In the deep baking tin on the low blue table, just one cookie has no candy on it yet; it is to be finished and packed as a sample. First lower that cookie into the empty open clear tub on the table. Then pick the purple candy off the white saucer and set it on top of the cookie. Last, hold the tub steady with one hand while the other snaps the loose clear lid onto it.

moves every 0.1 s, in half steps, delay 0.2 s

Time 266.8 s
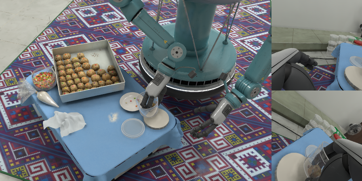C546 R522700422496600496427494432030t515524624i521568625m504570626e492613476 L560705408427566518524500597095t515508624i521398625m504398626e626613446

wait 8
R493498498502512496500
R486496495506524491500
R485494493507528490500
R486494491507528490500
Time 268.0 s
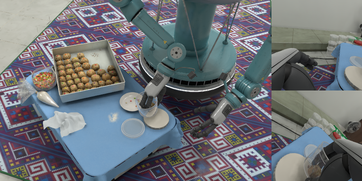C546 R520700422498600498422497438030t515524624i521568625m504570626e492613476 L560705408427566518524500597095t515508624i521398625m504398626e626613446

R486494491508528487500
R484494492508530487500
R482494493508530487500
R484494492507530485500
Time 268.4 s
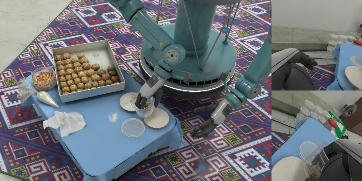C546 R517698420507600503411508456030t515524624i521568625m504570626e492612475 L560705408427566518524500597095t515508624i521398625m504398626e626613446

R481494491504530485500e487498492
R481494491504532485500
R480494490504532485500
R479496491503532483500t500505499
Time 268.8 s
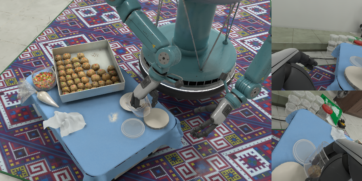C546 R514697418519598503405519477030t515524624i521568625m504570626e489612474 L560705408427566518524500597095t515508624i521398625m504398626e626613446

R479496491501532482500
R479496491500532483500
R479496491500532483500
R477496492500532483500
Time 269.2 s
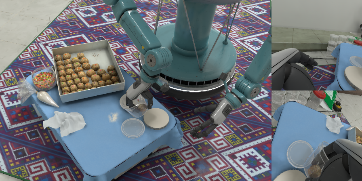C546 R510696416532595499405532500030t515524624i521568625m504570626e487612475 L560705408427566518524500597095t515508624i521398625m504398626e626613446

R475496493497532482500
R475498493497532482500
R475498493494532482500e479498513
R475498493494532482500i500498500
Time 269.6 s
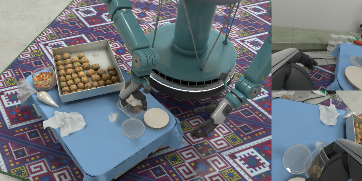C546 R506695414543590488413544522030t515524624i521568625m504570626e484612477 L560705408427566518524500597095t515508624i521398625m504398626e626613446

R475498493493532483500
R476498495493532483500
R475498496491530484500
R475498496489530485500
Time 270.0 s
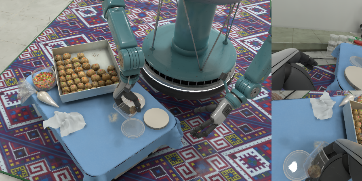C546 R501694412549583473427556539030t515524624i521568625m504570626e481612480 L560705408427566518524500597095t515508624i521398625m504398626e625613446

R476500498489530485500
R476500498489530485500
R476500498488530487500
R476500498488530487500
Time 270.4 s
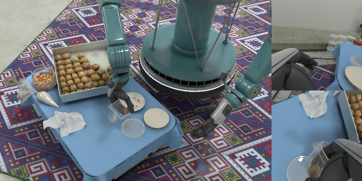C546 R496694411550574456443567548030t515524624i521568625m504570626e479612486 L560705408427566518524500597095t515508624i521398625m504398626e625613446

R477502499487530489500
R477500499487528489500e496500525
R480500500486528491500e496500525
R477502499486528491500
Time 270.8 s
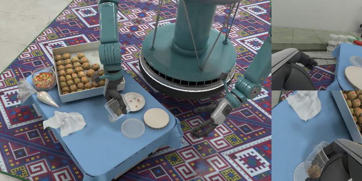C546 R491694410545565439460576552030t515524624i521568625m504570626e479612491 L560705408427566518524500597095t515508624i521398625m504398626e625613446

R480502500487526492500
R481504501487524492500
R481502501485524493500
R482504503486524495500
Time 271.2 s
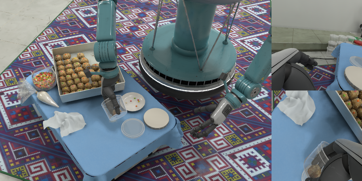C546 R486694409536556425475583550030t515524624i521568625m504570626e480612496 L560705408427566518524500597095t515508624i521398625m504398626e626613446

R483502500486524495500e525504517
R486504501488522497500e535506514
R487504502488520497500e531504512
R485506503489520498500
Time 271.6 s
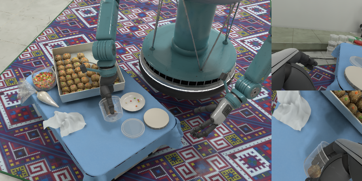C546 R482694409524547415487588545030t515524624i521568625m504570626e485613499 L560705408427566518524500597095t515508624i521398625m504398626e626613446

R487504502489518498500
R488504501489518498500
R488506501492516499500
R490506503492514499500
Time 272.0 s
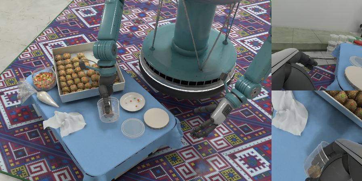C546 R478695409513539409494592538030t515524624i521568625m504570626e489613501 L560705408427566518524500597095t515508624i521398625m504398626e626613446

R491504501492512499500
R494504502493512500500
R494506502493512500500
R494506502494510499500
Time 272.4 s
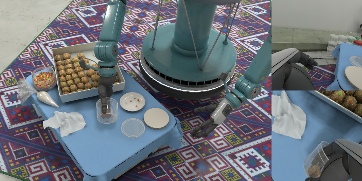C546 R476695409504533406498594533030t515524624i521568625m504570626e492613502 L560705408427566518524500597095t515508624i521398625m504398626e626613446

R496506501497508500500
R497506500497506500500
R497506500
R497506500498502501500
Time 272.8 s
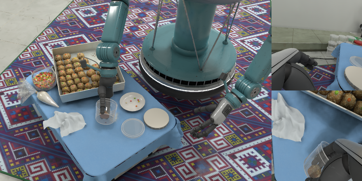C546 R475697409498530405500595530030t515524624i521568625m504570626e493614501 L560705408427566518524500597095t515508624i521398625m504398626e626613446

hold
hold
hold
hold
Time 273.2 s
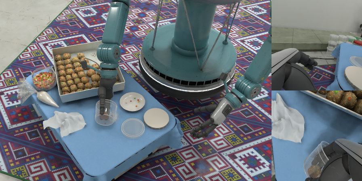C546 R475697409497530405500596530030t515524624i521568625m504570626e494614500 L560705408427566518524500597095t515508624i521398625m504398626e626613446

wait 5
Ri499497499
hold
R501500502494498499500
R502498506487498499500
R501498509483498500500i500498500
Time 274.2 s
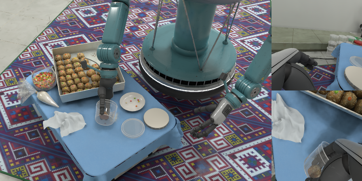C546 R475697409498528404500596528030t515524624i521568625m504570626e493614501 L560705408427566518524500597095t515508624i521398625m504398626e626613446

R501496509483500500500
R500496510483500500500
R500496510483500500500
R499496508484500502500i500497499
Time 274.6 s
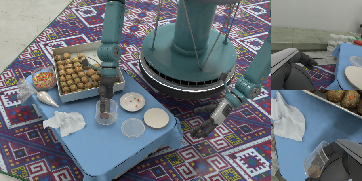C546 R475696411498516401500599516030t515524624i521568625m504570626e487612503 L560705408427566518524500597095t515508624i521398625m504398626e626613446

R499496508486500501500
R499496508487500499500
R499496508487500499500m500497499
R500498507490500500500
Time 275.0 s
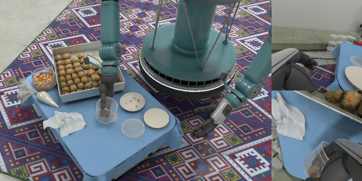C546 R475695413498505400500600505030t515524624i521568625m504570626e480611503 L560705408427566518524500597095t515508624i521398625m504398626e626613446

R501498504490500500500
R500496503491500501500
R499496506493500500500e486496495
R499496506494500499500e486496495
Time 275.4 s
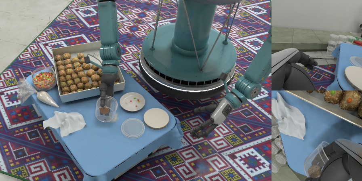C546 R475694414498498400499600498030t515524624i521568625m504570626e477611502 L560705408427566518524500597095t515508624i521398625m504398626e626613446

R501496504493498500500e492498496
R500494503493500500500
R501494504493500500500
R501494504493500500500
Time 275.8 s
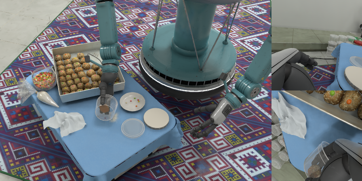C546 R475693415498493400499600493030t515524624i521568625m504570626e476610501 L560705408427566518524500597095t515508624i521398625m504398626e626613446

R500494503493500500500
hold
hold
hold
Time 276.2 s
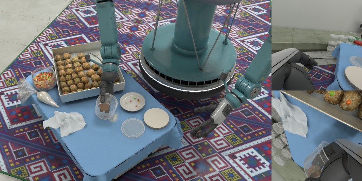C546 R475691416498488401499599488030t515524624i521568625m504570626e475610501 L560705408427566518524500597095t515508624i521398625m504398626e626613446

hold
R501500502
hold
hold
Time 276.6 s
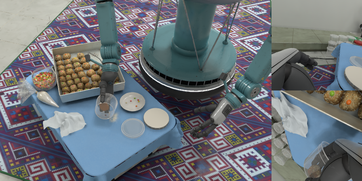C546 R475691416498488401499599488030t515524624i521568625m504570626e475610501 L560705408427566518524500597095t515508624i521398625m504398626e626613446

hold
hold
hold
hold
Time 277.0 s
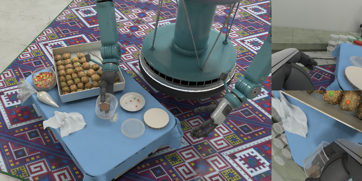C546 R475691416498488401499599488030t515524624i521568625m504570626e476610501 L560705408427566518524500597095t515508624i521398625m504398626e626613446

hold
hold
hold
hold
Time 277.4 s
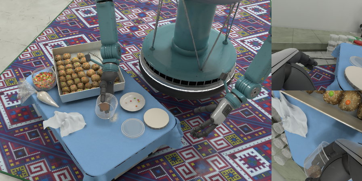C546 R475691416498488401499599488030t515524624i521568625m504570626e476610501 L560705408427566518524500597095t515508624i521398625m504398626e626613446

hold
hold
hold
hold
